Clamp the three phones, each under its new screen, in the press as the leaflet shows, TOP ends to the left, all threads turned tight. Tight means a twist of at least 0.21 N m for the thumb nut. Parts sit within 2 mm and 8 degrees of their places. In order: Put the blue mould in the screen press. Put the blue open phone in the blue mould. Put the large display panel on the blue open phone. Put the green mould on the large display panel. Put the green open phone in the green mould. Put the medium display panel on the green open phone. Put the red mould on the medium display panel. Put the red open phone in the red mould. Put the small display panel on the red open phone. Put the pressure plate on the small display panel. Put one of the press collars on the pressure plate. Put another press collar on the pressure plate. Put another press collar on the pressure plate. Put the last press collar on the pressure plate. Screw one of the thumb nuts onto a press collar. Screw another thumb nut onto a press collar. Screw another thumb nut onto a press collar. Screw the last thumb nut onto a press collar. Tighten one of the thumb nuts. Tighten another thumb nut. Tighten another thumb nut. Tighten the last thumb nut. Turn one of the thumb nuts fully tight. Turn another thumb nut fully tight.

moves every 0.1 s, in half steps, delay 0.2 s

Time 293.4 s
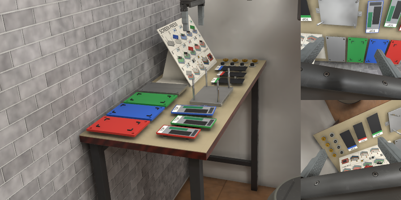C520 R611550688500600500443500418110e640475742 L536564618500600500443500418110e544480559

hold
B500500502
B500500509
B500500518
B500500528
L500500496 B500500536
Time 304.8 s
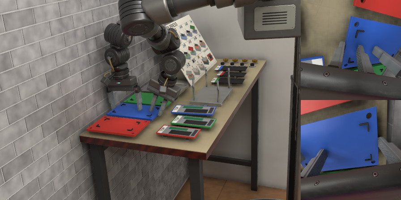C520 R465635600506600497410506543110e506536633 L493635586464591518417460539027e486535532

R528424485 L508420497e495436513
R533418484 L514414494e499426520
R537420481 L521416491e500422525
R537432481 L518430491e503438520
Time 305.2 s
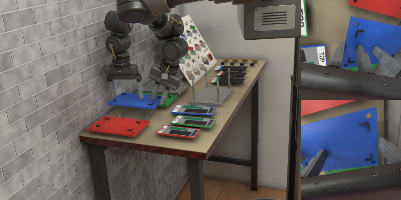C520 R467621599505600498410506543110e504527639 L495621584464591518417460539027e485526533

R532448483 L513448493e504452518
R523472487 L504470497
hold
hold
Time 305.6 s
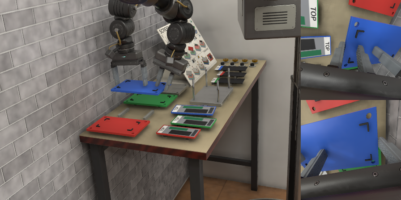C520 R472609597505600498410506543110e503517643 L500609582463591518417459539027e485513537

hold
hold
hold
B498500494
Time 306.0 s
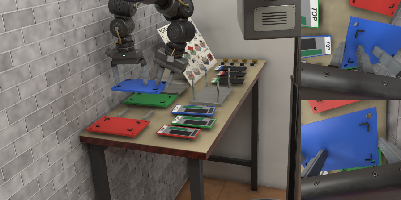C520 R472608597505600497410506543110e503517644 L500608582464591518417460539027e486512538

B493500481
R512500495 L493496505 B487500465
R514498499 B481501450
B477501438
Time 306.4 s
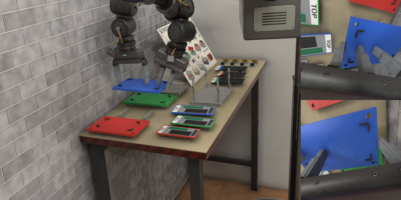C520 R474609600506600497412506546110e506517646 L502609585465592519419460542027e486512540

B474502432
R510498494497500496500 L495496506 B473502430
R509500491 B473502430
B475502434
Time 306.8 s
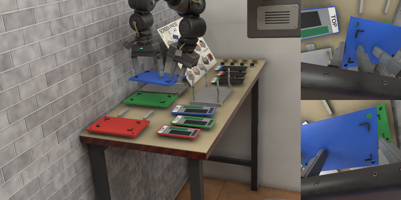C520 R492608623505600496422506562110e528517660 L516608602468591525428460557026e490512559

R507500490 B478501442
B482501453
B487501466
R502502488 L489500503 B493500481
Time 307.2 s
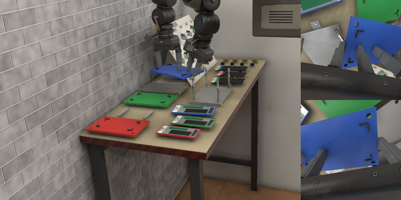C520 R512608641504600495435506576110e556517671 L532608616474591531440460569027e500512580

hold
R500502487 L486498504
L488498505
hold
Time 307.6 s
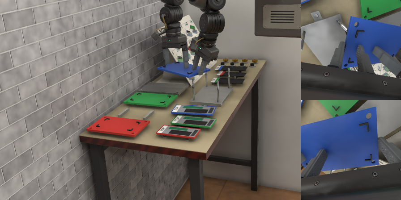C520 R518608644504600495439506579110e566517673 L537608619475591532443459572027e504512586

hold
hold
hold
hold
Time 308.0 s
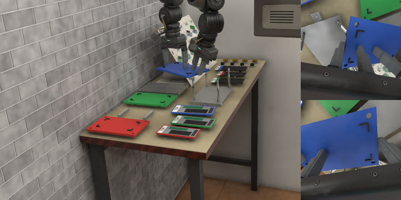C520 R518608644504600495439506579110e566517673 L536608619475591532443460572027e503512586

hold
R520500488496508498500 L498496499503510504500
R534500486496520498500e514498525 L502496492503522504500
R543502487496530498500e516492533 L505498487505530503500
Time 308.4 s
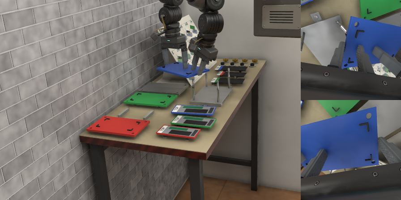C520 R518608644504600495439506579110e566517673 L536608619476592532444460572027e503512586

R547500484496534498500 L505500487505534503500
R548502482496534498500 L506500485504536502500
R549500480496534498500e520506531 L505498487504536502500
R549500480496534498500e516494526 L506498489505536503500
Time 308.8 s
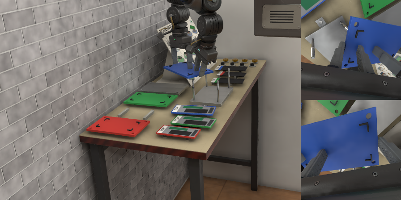C520 R526608643502600494458506591110e569516679 L538609614483591537461459583027e498514579

R549500480495536497500e517498523 L506498492505536503500
R548500478495536497500 L505498494504534500500
R548500478496534498500 L506498497504534500500
R548502478496534500500 L506498497504536500500
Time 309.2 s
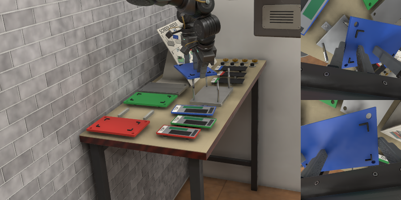C520 R535609642501600494482506598110e573516685 L540609611493591540484459590027e491519567

R546500477496534500500 L507496499504536500500
R544500476496536500500 L509496500504536500500
R544500476496536500500 L510498503504536500500
R543500473496534500500e507500508 L512498504504534500500
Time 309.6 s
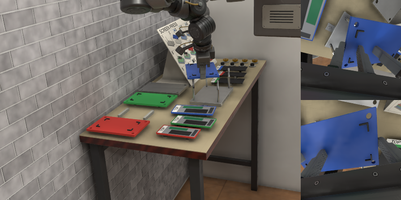C520 R544609640499600494508506600110e576518690 L541609608504592540507460591027e486524555

R542498472496534500500e499484502 L511498506504534500500
R538498475496532500500e498486499 L511496508505532498500
R531498476496528500500 L511496508505528498500
R516498482 L509496509505516498500
